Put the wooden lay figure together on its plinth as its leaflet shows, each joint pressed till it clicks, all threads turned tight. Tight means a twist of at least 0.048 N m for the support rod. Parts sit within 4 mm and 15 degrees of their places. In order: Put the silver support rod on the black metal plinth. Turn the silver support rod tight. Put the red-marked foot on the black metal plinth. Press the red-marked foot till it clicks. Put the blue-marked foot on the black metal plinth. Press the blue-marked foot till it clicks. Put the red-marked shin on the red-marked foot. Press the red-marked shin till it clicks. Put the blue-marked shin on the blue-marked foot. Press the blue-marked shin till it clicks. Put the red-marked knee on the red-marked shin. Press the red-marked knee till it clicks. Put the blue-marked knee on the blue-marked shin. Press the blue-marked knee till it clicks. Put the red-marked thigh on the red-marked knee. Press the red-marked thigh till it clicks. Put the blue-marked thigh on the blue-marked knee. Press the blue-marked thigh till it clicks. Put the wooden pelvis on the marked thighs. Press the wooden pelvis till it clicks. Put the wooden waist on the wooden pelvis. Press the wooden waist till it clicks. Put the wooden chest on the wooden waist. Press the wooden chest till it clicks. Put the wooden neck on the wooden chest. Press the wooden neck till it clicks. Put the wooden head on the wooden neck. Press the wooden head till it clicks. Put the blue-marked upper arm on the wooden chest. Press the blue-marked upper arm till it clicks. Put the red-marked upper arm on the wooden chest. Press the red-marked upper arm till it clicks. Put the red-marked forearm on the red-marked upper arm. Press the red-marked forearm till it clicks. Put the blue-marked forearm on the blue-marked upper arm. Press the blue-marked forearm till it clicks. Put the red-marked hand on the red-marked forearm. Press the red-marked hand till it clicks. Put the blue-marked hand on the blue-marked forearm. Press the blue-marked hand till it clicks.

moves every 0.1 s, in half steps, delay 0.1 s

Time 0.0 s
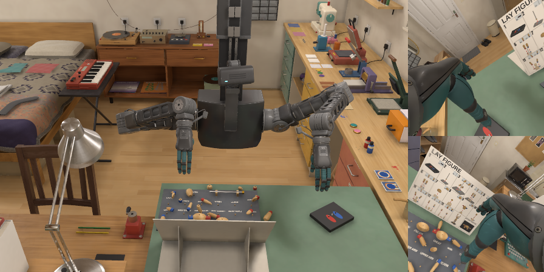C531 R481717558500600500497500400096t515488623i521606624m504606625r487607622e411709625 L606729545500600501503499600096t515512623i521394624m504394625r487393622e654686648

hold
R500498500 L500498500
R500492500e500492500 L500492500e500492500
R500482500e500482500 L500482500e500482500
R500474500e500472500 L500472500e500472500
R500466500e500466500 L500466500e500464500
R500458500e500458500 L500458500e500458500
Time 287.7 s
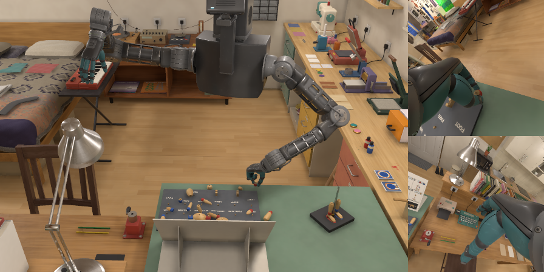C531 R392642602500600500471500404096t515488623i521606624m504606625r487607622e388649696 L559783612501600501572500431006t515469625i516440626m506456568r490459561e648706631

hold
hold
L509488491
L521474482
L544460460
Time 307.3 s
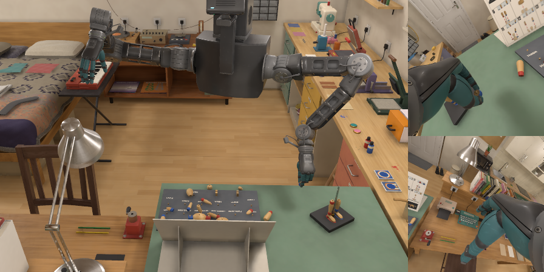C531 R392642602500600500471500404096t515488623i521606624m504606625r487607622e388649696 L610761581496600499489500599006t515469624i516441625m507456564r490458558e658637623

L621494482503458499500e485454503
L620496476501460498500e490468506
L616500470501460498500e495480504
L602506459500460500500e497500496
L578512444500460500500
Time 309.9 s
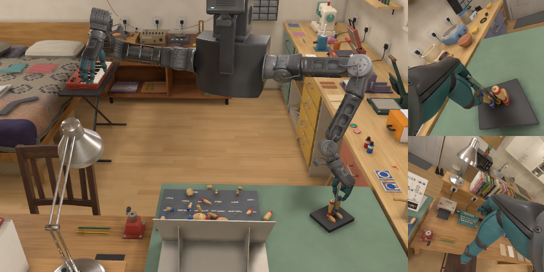C531 R392642602500600500471500404096t515488623i521606624m504606625r487607622e388649696 L642766563500600499430501572006t515469624i516441625m507456564r490458558e659644621

hold
hold
L500500500
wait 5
Lt501496499i501504499
Lt500499500i500501500
Lt500502500i500498500
Lt500504500i499496500
Lt500504500i499495500
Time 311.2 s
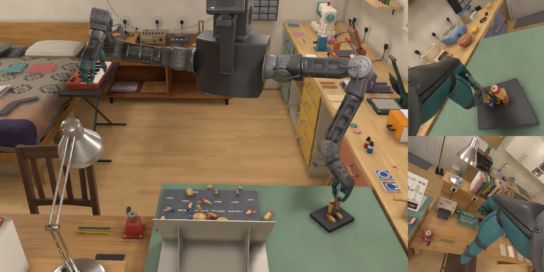C531 R392642602500600500471500404096t515488623i521606624m504606625r487607622e388649696 L642767563500600499431501572009t515472624i516439625m507456564r490458558e659645621

hold
Lt500501500i500496500m500500502r500501503
Lt500499500m500503504r500501505
L499496502t500499500m499501507r500502506
L499488502500498500500m499500505r500501505
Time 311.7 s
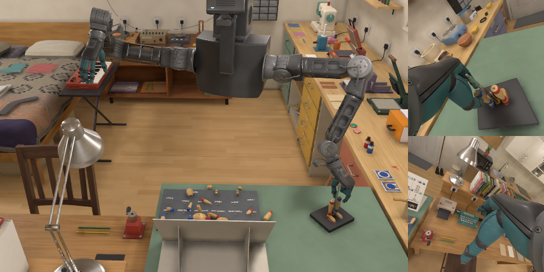C531 R392642602500600500471500404096t515488623i521606624m504606625r487607622e388649696 L642767563500600499430501572013t515473624i515433625m507458568r490459562e659645621

L497478501498494499500m500500504
L495470502496486500500m500500502r500500502
L491470504494476499500m500500502
L487478507490468497500m500499502
L484488509490464497500
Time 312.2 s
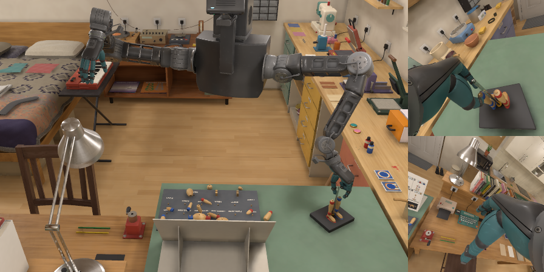C531 R392642602500600500471500404096t515488623i521606624m504606625r487607622e388649696 L640760563502600495420505560013t515473624i515433626m506457572r490460566e659642622

L481494510490464497500m500499502
L484498509490468497500
L486504509493476496500
L493506505496484498500
L499504502498492499500
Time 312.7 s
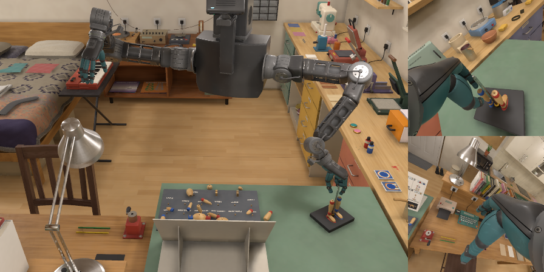C531 R392642602500600500471500404096t515488623i521606624m504606625r487607622e388649696 L637760565506599489408510539014t515473624i515433626m506456574r490460566e662656626

hold
hold
hold
L498502499
L498506499
L497508501501500498500
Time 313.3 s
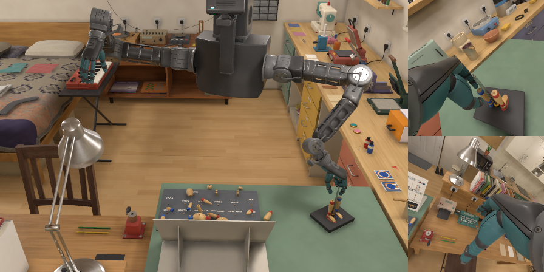C531 R392642602500600500471500404096t515488623i521606624m504606625r487607622e388649696 L637761565506599489408510538014t515473624i515433626m506456574r490460566e663658627

L497508501
L498508499
L501510498
L501512498
L500514500
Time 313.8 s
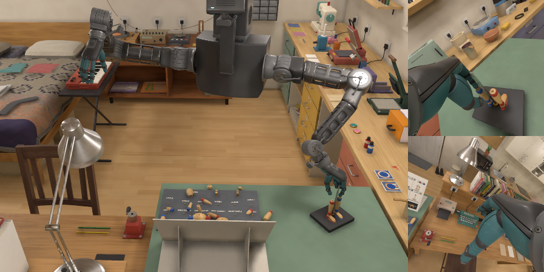C531 R392642602500600500471500404096t515488623i521606624m504606625r487607622e388648696 L636762565508599489408511538013t515473624i515433625m506456574r490460566e663664629

L501518503
L500522504
L500522504
L502518505i499500500
L500520509
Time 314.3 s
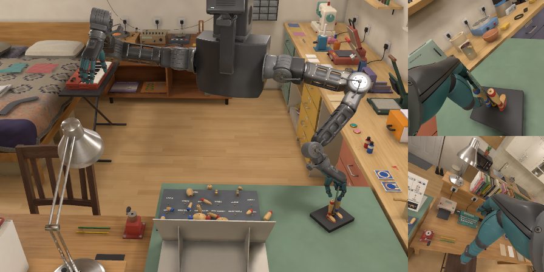C531 R392642602500600500471500404096t515488623i521606624m504606625r487607622e388649697 L637764564508599488408512538013t515473624i516433625m506456574r490460566e664668631

L500520509
hold
hold
L498518512503498504500
L498520512i499499501
L501524512e501520512
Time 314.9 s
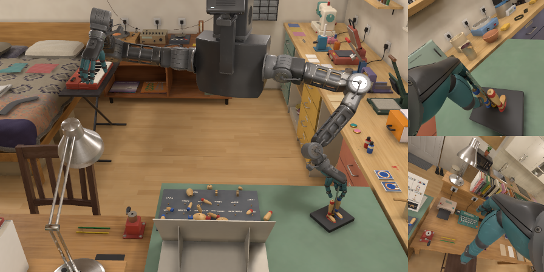C531 R393643602500600500471500404096t515488623i521606624m504606625r487607622e388649697 L637765564508599487408513538013t515473624i515433625m506456574r490460566e664669631

L501528512
R499500502 L498502504500500500500
hold
hold
Li500499501
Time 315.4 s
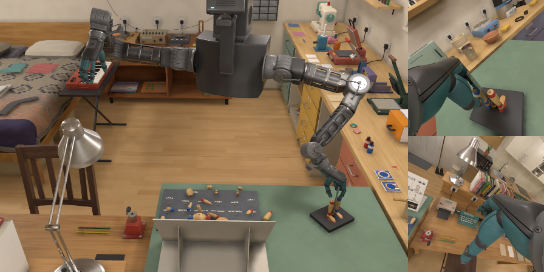C531 R392643602500600500471500404096t515488623i521606624m504606625r487607622e388649697 L637764563509599486408514538013t515473624i515433626m506456574r490460566e664670632

hold
hold
L501504507504500505500
L502500513507500508500
L501494512507500508500i499499500
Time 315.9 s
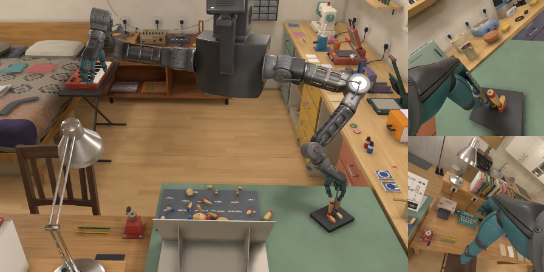C531 R392642602500600500471500404096t515488623i521606624m504606625r487607622e388649697 L637764564508599487408512538013t515473624i515433626m506456574r490460566e664666630

L500488509i499499499
L497484505
L501482503
L500492500i500500499
L501500498i500501500
